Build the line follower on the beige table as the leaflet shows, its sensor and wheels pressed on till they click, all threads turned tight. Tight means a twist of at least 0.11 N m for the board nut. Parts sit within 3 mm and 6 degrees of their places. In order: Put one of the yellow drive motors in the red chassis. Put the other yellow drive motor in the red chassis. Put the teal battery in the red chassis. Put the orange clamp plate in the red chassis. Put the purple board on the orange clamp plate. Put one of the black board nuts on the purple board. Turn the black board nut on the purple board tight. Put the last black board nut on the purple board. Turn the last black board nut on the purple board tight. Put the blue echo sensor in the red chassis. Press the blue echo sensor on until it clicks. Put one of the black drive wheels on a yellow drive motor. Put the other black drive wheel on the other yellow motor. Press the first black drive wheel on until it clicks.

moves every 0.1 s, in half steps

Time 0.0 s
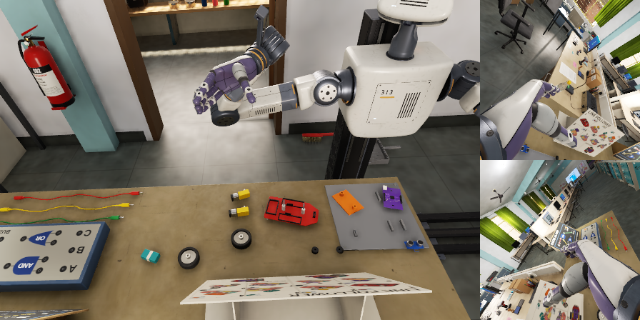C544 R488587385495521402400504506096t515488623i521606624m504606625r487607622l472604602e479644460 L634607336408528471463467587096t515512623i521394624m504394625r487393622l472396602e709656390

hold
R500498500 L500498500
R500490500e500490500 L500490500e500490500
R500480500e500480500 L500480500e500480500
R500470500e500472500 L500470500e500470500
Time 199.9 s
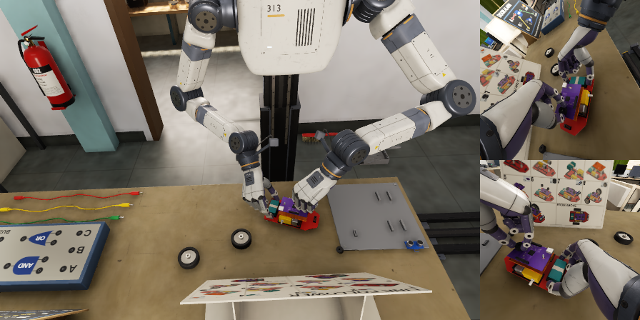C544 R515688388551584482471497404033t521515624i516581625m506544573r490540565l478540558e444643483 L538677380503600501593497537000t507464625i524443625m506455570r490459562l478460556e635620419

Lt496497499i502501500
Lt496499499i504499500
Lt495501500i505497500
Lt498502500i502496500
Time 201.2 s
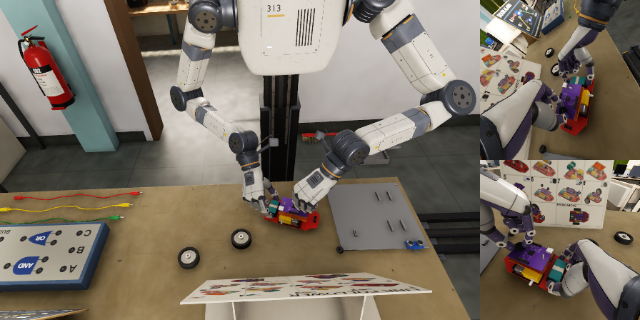C544 R515688388551584482472497404033t521514624i516581625m506544573r490540565l478540558e444643483 L538677380503600501593497537004t516466624i516439626m506455570r490459562l478460556e635620419

Lt497490497i502510497
Lt497489497i503511497
Lt497488497i504511496
Lt497487497i504512496
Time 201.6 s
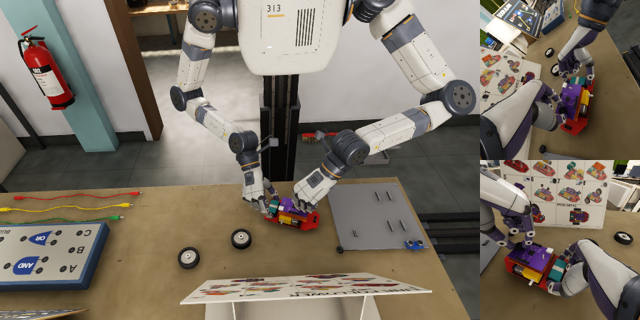C544 R515688388551584482472497404033t521514624i516581625m506544573r490540565l478540558e444643483 L538677380503600501593497537004t512466624i518439626m506455570r490459562l478460556e635620419

Lt498486497i504512496
hold
Lt501487498i501511497
Lt496498500i503500500
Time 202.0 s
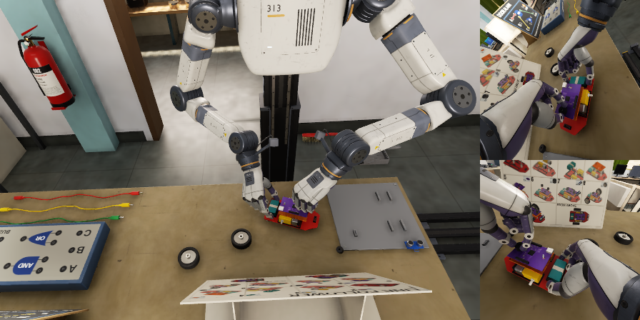C544 R515688388551584482471497404033t521515624i516581625m506544573r490540565l478540558e444643483 L538677380503600501593497537000t506463624i524443625m506455570r490459562l478460556e635620419

Lt495501500i505497501
Lt496502499i503496500
Lt501505499i499494500
Lt508507500i492493500
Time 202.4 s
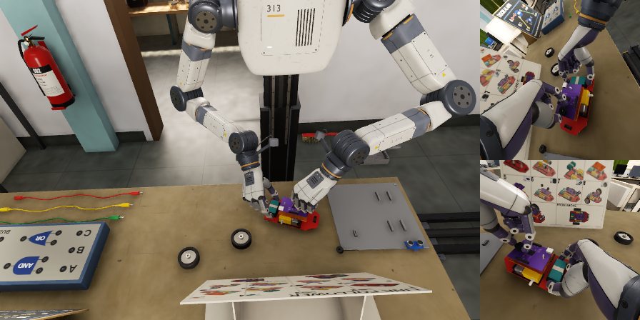C544 R515688388551584482472497404033t521514624i516581625m506544573r490540565l478540558e444643483 L538677380503600501593497537002t502464624i528440625m506455570r490459562l478460556e634620419

Lt513507500i488494500
Lt512503500i489497500
Lt507498499i494503499
Lt503492499i499509499
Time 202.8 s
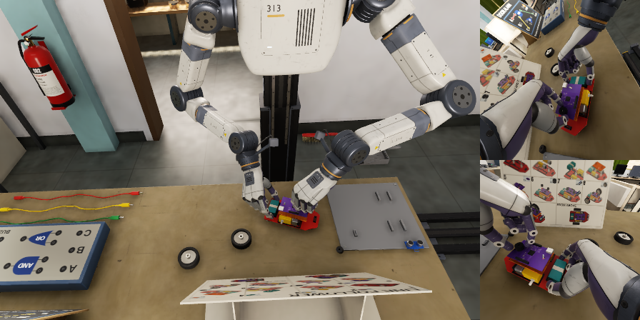C544 R515688388551584482472497404033t521514624i516581625m506544573r490540565l478540558e444643483 L538677380503600501593497537010t515470624i515434625m506455570r490459562l478460556e634620419

Lt501488498i501513498
Lt499489498i502511498
Lt498490497
Li502510497
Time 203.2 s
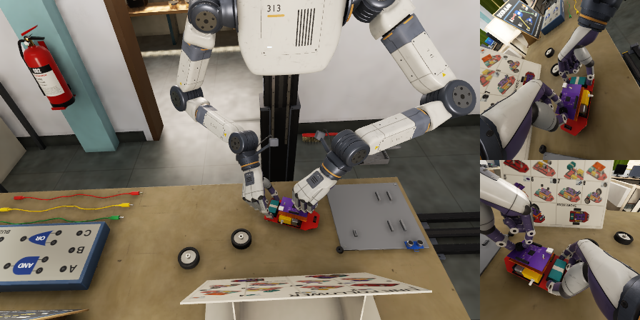C544 R515688388551584482472497404033t521514624i516581625m506544573r490540565l478540558e444643483 L538677380503600501593497537004t515466624i516439626m506455570r490459562l478460556e635620419

Lt497489497i503511497
Li504511497
Lt496488498i504512497
Lt497487498i503512497
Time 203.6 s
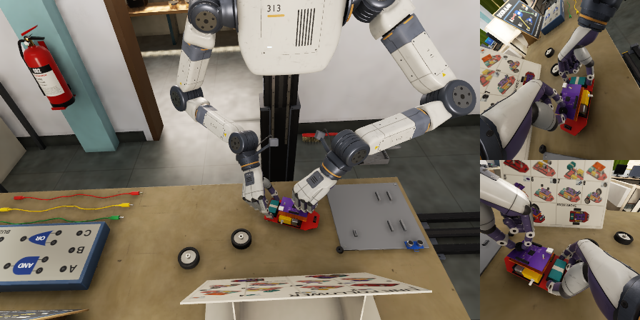C544 R515688388551584482472497404033t521515624i516581625m506544573r490540565l478540558e444643483 L538677380503600501593497537003t510465624i521441626m506455570r490459562l478460556e635620419

Lt499486498i502512497
Lt500486497
Lt496497499i503501499
Lt495500499i504498499
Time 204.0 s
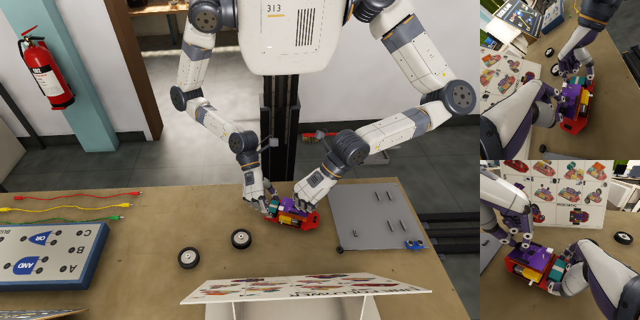C544 R515688388551584482471497404033t521515624i516582625m506544573r490540565l478540558e444643483 L538677380503600501593497537000t505463624i525443626m506455570r490459562l478460556e635620419

Lt495501500i505497500
Lt498503500i501496500
Lt505506500i495494500
Lt512507500i489493500
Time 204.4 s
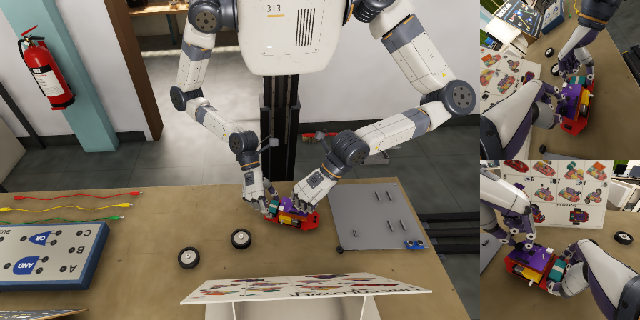C544 R515688388551584482472497404033t521514624i516581625m506544573r490540565l478540558e444643483 L538677380503600501593497537004t503466624i527439625m506455570r490459562l478460556e634620419

Lt514506499i488495500
Lt510501499i492500500
Lt505494499i497507499
Lt501488498i500512498
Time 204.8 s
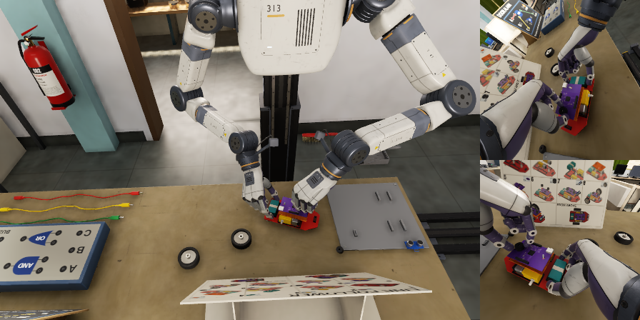C544 R515688388551584482472497404033t521514624i516581625m506544573r490540565l478540558e444643483 L538677380503600501593497537006t516468623i515437625m506455570r490459562l478460556e634620419

Lt500488498i501512498
Lt498490498i502511498
Lt497490497i502510497
Li503511496
Lt497489497i504511496
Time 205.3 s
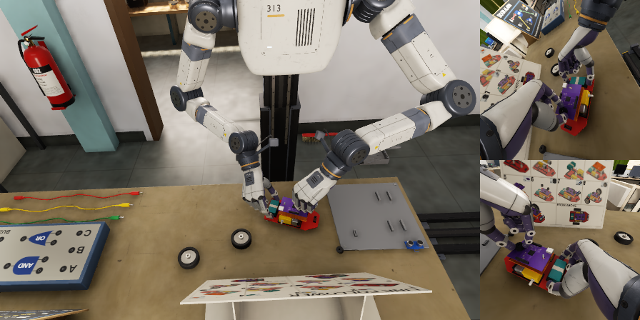C544 R515688388551584482472497404033t521514624i516581625m506544573r490540565l478540558e444643483 L538677380503600501593497537004t515466624i516439626m506455570r490459562l478460556e634620419

Lt496488497
Lt496487498i504512497
Lt496487498i503512497
Lt497486497
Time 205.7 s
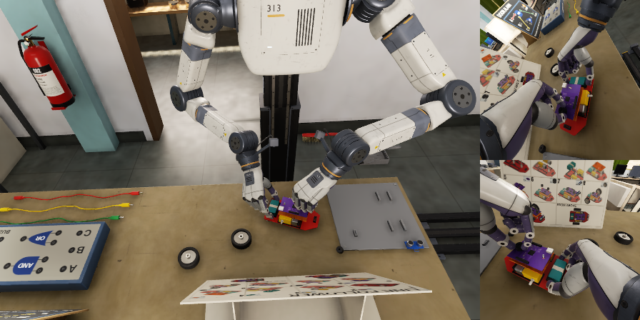C544 R515688388551584482471497404033t521515624i516582625m506544573r490540565l478540558e444643483 L538677380503600501593497537002t511465625i522442625m506455570r490459562l478460556e635620419

Li500511497
Lt493498499i504499500
Lt491500499i505497500
Lt494501499i504496500
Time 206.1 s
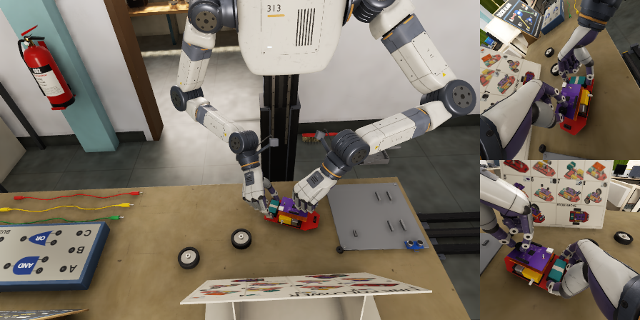C544 R515688388551584482471497404033t521515624i516582625m506544573r490540565l478540558e444643484 L538677380503600501593497537000t504464625i527442625m506455570r490459562l478460556e635620419

Lt501504499i498494500
Lt509507500i491493500
Lt513506500i487494500
Lt512503500i490498500
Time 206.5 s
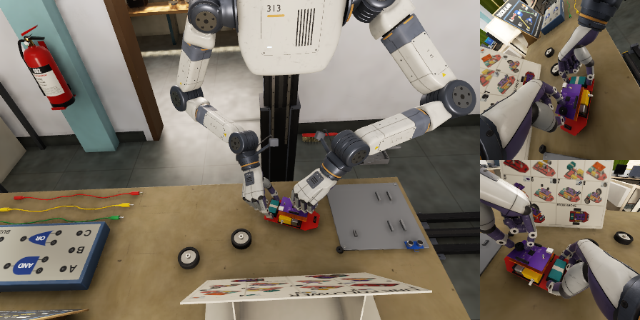C544 R515688388551584482471497404033t521515624i516581625m506544573r490540565l478540558e444643484 L538677380503600501593497537010t510469624i520435625m506455570r490459562l478460556e634620419

Lt507497499i495504499
Lt503491498i500510498
Lt501487498i502513498
Lt498490498i502511498
